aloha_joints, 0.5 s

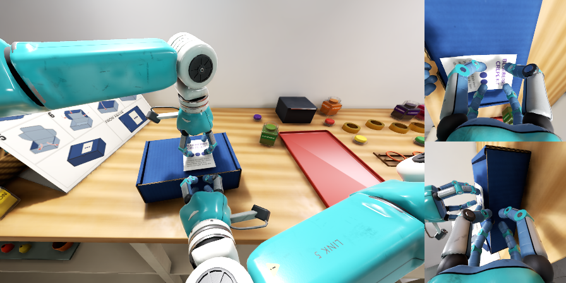R joints 36 12 -95 99 -33 -96 -34, 363 -16 72, 93 4 -38, -30 69 -66, 20, tips 0 -17 123, 17 0 123, 0 17 123, -16 0 123. L joints 60 6 -63 67 47 -85 -66, 478 -16 90, 17 0 -99, 66 74 11, 46, tips 0 29 123, 30 0 124, 0 -30 124, -29 0 123. Torso joints 613. Base. Head -8 39. Camera 160 -12 358, 77 -11 -63, -14 -99 0
[1.050, 0.100, -1.095, 1.169, 0.816, -1.491, -1.145, 0.37, 0.000, 0.029, 0.123, 0.030, 0.000, 0.124, 0.000, -0.030, 0.124, -0.029, 0.000, 0.123, 0.629, 0.213, -1.661, 1.735, -0.584, -1.682, -0.591, 0.16, 0.000, -0.017, 0.123, 0.017, 0.000, 0.123, 0.000, 0.017, 0.123, -0.016, 0.000, 0.123, 0.613, 0.000, 0.000, 0.000, -0.141, 0.681]

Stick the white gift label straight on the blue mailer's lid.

[1.004, 0.123, -1.121, 1.292, 0.789, -1.532, -1.067, 0.40, 0.000, 0.030, 0.123, 0.037, 0.000, 0.125, 0.000, -0.034, 0.124, -0.029, 0.000, 0.123, 0.617, 0.201, -1.663, 1.649, -0.589, -1.621, -0.550, 0.16, 0.000, -0.017, 0.122, 0.017, 0.000, 0.123, 0.000, 0.017, 0.123, -0.017, 0.000, 0.122, 0.613, 0.000, 0.000, 0.000, -0.141, 0.681]
